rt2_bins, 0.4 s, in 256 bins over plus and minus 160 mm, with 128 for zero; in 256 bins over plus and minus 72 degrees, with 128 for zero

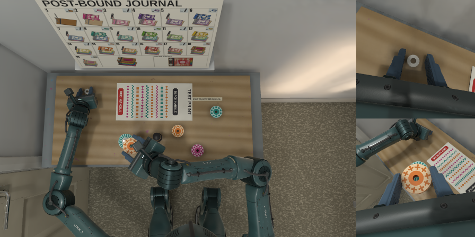R 435 192 332, 38 61 -70, 84 -53 0, 52. L 688 442 44, 71 11 -70, 16 -99 1, 37. Base. Camera 411 47 1185, 13 -1 -99, -1 -100 1

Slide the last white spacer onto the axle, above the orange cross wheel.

0 140 146 125 128 128 128 157 129 129 120 128 128 128 251 128 128 128
